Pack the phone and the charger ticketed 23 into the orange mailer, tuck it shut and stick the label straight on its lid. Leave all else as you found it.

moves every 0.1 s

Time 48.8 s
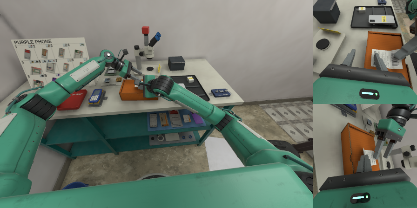C547 R475600378441552562499423564001e586614324 L475597402578562512502517401059e384576316

hold
hold
R501500497
R503499496 L500505497
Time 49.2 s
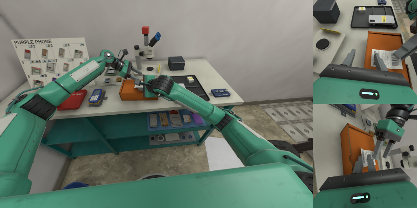C547 R475599378441551563500423563016e586613324 L475597402578562512502517401059e384576316

R506497494 L500504495
R509493491 L500504492
R512489489499500500500 L500504489
R515485488498501499500 L500504486
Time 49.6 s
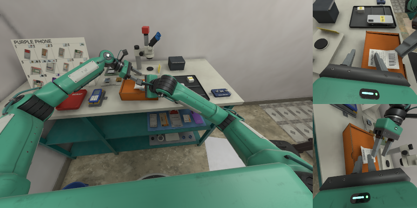C547 R478597374441552562499423564016e589613324 L475597399577562512502517401059e382576314

R517483490497503498500 L500505483
R520479494496506497500 L500505481
R523476497494509497500 L500505480
R525474499493510496500 L500505481
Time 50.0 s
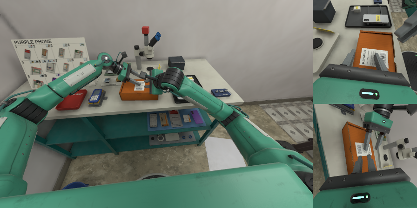C547 R485590372447557563501426568016e591607327 L475597393577562512502517401060e377577311

R524475500493510496500 L501504482
R521477500494509496500 L500504484
R517482499494507497500 L500503487
R512487499496505498500 L500503491
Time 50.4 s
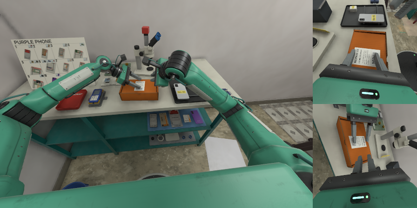C547 R495579372459566563508434574016e591598331 L475597386577562512502517402060e373578307

R508492500498503499500e497495503 L500503494
R504495500499502499500e497498502
Re498501500
hold
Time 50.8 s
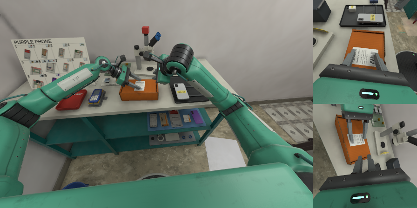C547 R497577372462568563510435576016e590597332 L475598384577562512502517402060e372578307

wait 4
R500500500
hold
hold
hold
R501498498500500500540 L498496499
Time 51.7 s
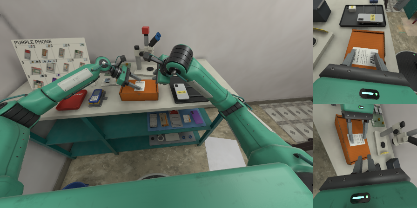C547 R497578372462568563510435576016e590597332 L475598384577562512502517402060e372578307

R502497497500500500540 L493489499
R502495496500500500540 L485478498501500501500
R503494494500500500533 L477470496
R503494493 L469467494
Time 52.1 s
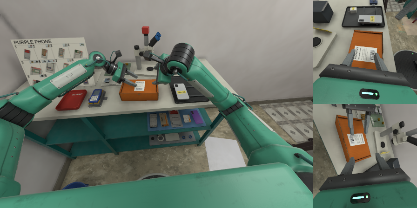C547 R498577371462568563510435576066e590596332 L471592384577563512501518402060e369574304

R504494494 L465468494
R503494495e505496501 L466470495
R503495495e507490502 L470473496
R502496496e509489502 L478480496
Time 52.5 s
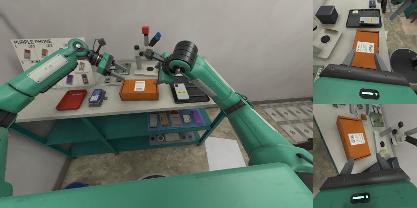C547 R499574369462568563510435576070e592594333 L455578382576563513502518402060e363569299

R502497497e508491501 L486486497
R502497498 L494493498
hold
hold
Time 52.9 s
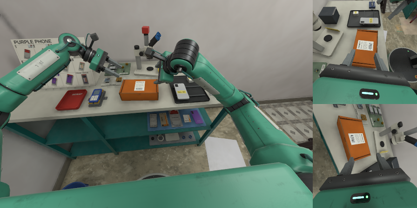C547 R499573368462568563510435576070e594591333 L451574381576563513501518402060e362567298

L501499499
hold
hold
hold
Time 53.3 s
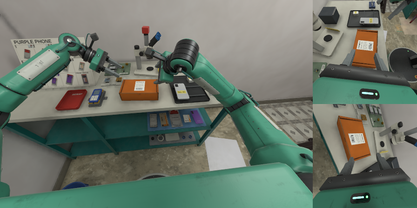C547 R499573368462568563510436576070e593591333 L451574381576563512501518402060e362567298

hold
hold
hold
hold
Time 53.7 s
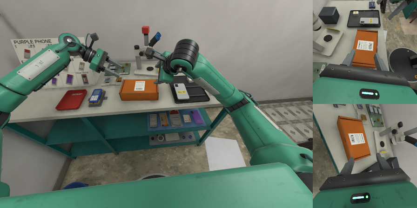C547 R499573368462568563510436576070e593591333 L451574381576563512501518402060e362567298

done
